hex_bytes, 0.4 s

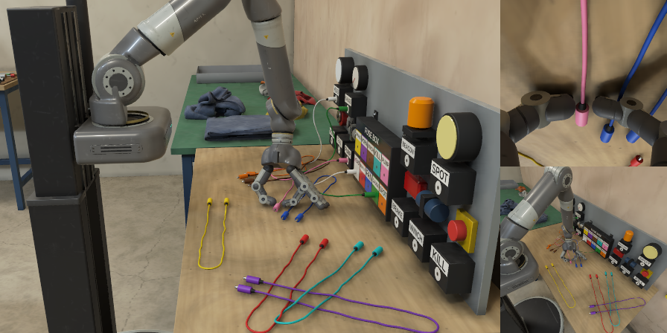R 75 569 1332, -6 95 -32, 95 -5 -32, 16, tips 0 -20 157, 30 125 157, 0 19 160, -30 125 157. Base. Camera 573, 0 32 95, 100 1 0

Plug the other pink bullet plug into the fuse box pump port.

800800800800800800F468008288048008008008007AE7FC800800800800800800
